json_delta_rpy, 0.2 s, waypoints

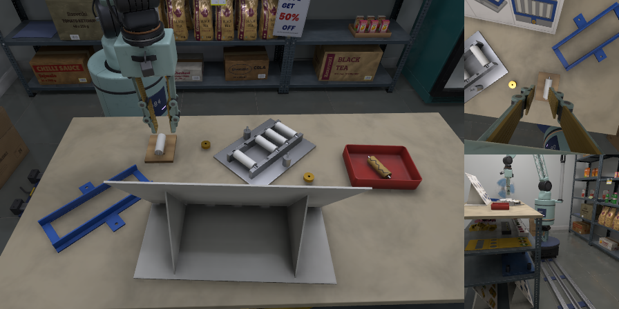R 485 -292 955, 2 1 -100, -82 -57 -2, 39. Base. Camera 997 -743 1495, -38 59 -71, 84 55 1

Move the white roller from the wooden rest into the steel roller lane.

{"arm": {"position": {"x": -17.9, "y": -8.7, "z": -20.0}, "rotation": {"roll": -0.5, "pitch": 1.3, "yaw": -0.2}}}
